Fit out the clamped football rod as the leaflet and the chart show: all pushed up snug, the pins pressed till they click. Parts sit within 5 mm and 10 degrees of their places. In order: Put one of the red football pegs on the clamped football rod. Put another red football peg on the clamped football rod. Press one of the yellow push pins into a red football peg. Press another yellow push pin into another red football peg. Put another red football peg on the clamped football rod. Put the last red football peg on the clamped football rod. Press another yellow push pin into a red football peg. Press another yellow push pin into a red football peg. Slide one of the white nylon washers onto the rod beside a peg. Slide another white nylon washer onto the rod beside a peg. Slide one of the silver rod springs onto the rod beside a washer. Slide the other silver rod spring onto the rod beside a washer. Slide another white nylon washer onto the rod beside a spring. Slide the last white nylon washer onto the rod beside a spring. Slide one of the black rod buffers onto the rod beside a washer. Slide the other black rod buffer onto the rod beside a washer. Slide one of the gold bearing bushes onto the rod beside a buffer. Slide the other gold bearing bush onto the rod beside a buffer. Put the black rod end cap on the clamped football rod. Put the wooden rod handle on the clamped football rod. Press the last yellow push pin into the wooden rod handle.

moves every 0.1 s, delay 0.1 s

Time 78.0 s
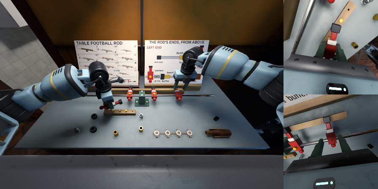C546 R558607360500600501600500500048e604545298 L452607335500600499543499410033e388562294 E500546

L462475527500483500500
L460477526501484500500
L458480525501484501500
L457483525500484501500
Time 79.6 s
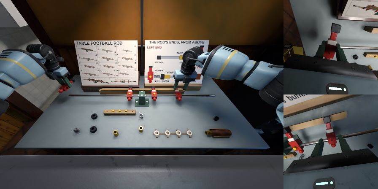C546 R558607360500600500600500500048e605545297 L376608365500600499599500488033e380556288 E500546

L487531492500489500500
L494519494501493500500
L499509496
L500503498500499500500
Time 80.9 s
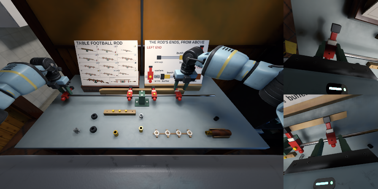C546 R558607360500600500600500500048e604545298 L375617362500600500600500500033e377561285 E500546

L505500500
L503500500
hold
hold
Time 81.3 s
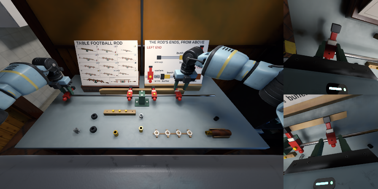C546 R558607360500600500600500500048e604545298 L376618362500600500600500500033e377561285 E500546

L507500500
L515500500
L527499500
L538499500
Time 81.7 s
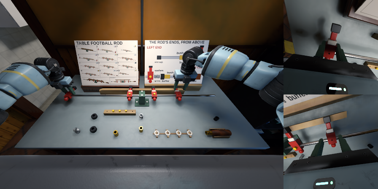C546 R558607360500600500600500500048e605545298 L381618362500600500600500500033e377561285 E500546

L544500500
L547500500
L547500500
L547500500
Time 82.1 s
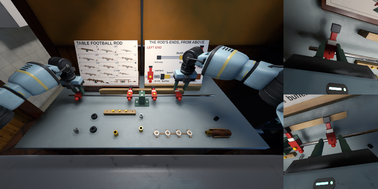C546 R558607360500600500600500500048e604545298 L401617362500600500600500500033e381563288 E500546

L547500500
L547500500
L547500500
L545500500
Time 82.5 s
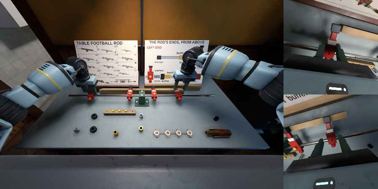C546 R558607360500600500600500500048e604545298 L421617362500600500600500500033e389565293 E500546

L540500500
L533500500
L521500500
L510500500
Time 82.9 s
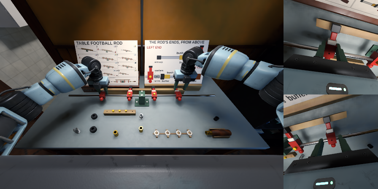C546 R558607360500600500600500500048e604545298 L438617362500600500600500500033e396566298 E500546

L503500500
L501500500
hold
hold
hold
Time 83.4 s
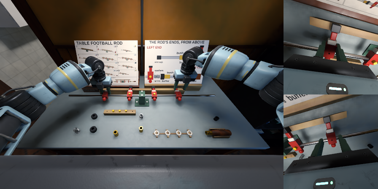C546 R558607360500600500600500500048e604545298 L439618362500600500600500500033e396566298 E500546

L500500500500500500515
hold
hold
hold
L500497500
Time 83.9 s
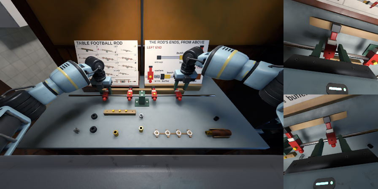C546 R558607360500600500600500500048e604545298 L439618362500600500600500500048e396566298 E500546

L499493500
L499486500
L500478499
L503474494
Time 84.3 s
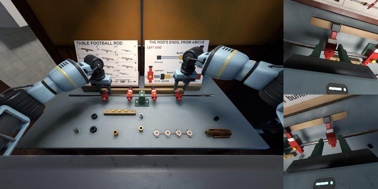C546 R558607360500600500600500500048e605545297 L439613362500600500600500500048e396563298 E500546

L507477486
L512485477e492494496
L518496468e490500494
L520509464
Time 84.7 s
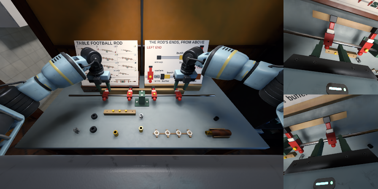C546 R558607360500600501600500500048e604545298 L443605354500600501600500500048e392561297 E500546

R500501500 L520521463
L518524467499500500480
L515529472
L511527479
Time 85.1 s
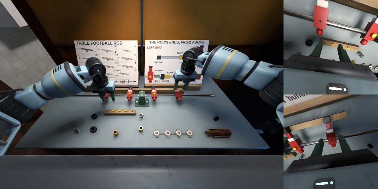C546 R558607360500600501600500500048e604545298 L452613339500600500600500500041e390568293 E500546

L507519487
L504511494
hold
hold
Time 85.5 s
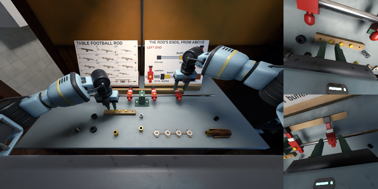C546 R558607360500600500600500500048e604545298 L454621334500600500600500500028e390571292 E500546

hold
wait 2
L500503500
L500506500
L500511500
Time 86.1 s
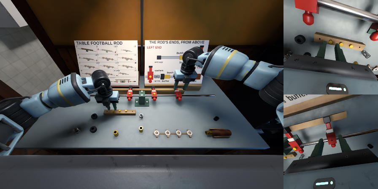C546 R558607360500600500600500500048e604545298 L454622334500600500600500500028e390572292 E500546

L500513501
L500511500
L500507500
L500504500
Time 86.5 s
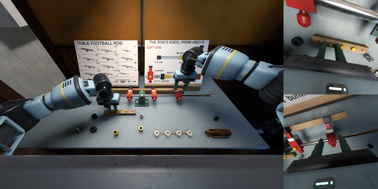C546 R558607360500600500600500500048e604545298 L454626334500600499600500500028e390573291 E500546

hold
hold
L500500500500500500472
hold
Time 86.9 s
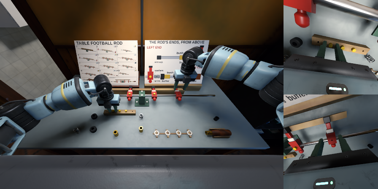C546 R558607360500600500600500500048e604545298 L454627334500600500600500500025e390574291 E500546

hold
hold
hold
hold
L500496500
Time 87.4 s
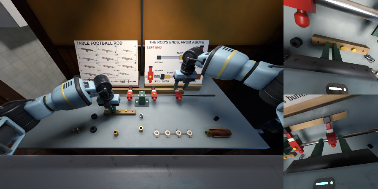C546 R558607360500600500600500500048e604545298 L454627334500600500600500499010e390574291 E500546

L500491500
L499483500
L499477501500499500500
L496471506500495500500
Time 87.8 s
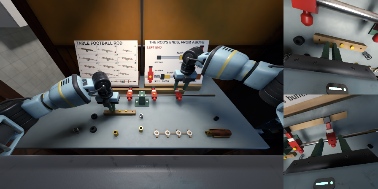C546 R558607360500600500600500500048e604545298 L454620334500600500600500500010e390571292 E500546

L492467513500490500500
L484466522500484500500
L479470531499480500500
L476480537499478500500
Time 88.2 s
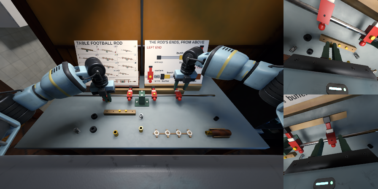C546 R558607360500600501600500500048e604545298 L448606344500600499597500523010e390564295 E500546

L476491536500479500500
L481501527501485500500
L488506517501491501500
L495505508501495501500
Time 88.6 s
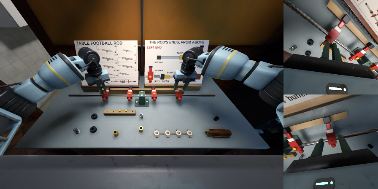C546 R558607360500600500600500500048e604545297 L440605356500600499589500545010e392562296 E500546

hold
hold
L500500500
hold
hold
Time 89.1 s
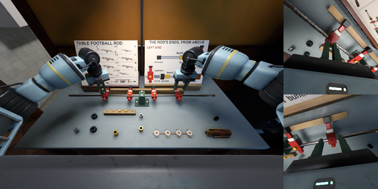C546 R558607360500600500600500500048e604545298 L439605356500600500589500547010e392562297 E500546

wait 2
L500501500
L500503501
L499505501
L499506501
L499506500
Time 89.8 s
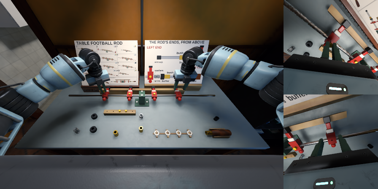C546 R558607360500600500600500500048e604545298 L439607357500600500589500546010e392563296 E500546

L500505500
L500505500
L500506500
L500507500
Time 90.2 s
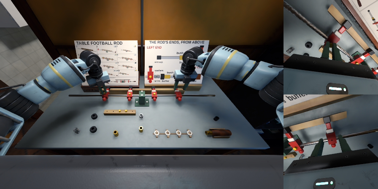C546 R558607360500600501600500500048e604545298 L439609357500600500589500546010e392564296 E500546

L500508500
L500507500
L500507500
L500508500
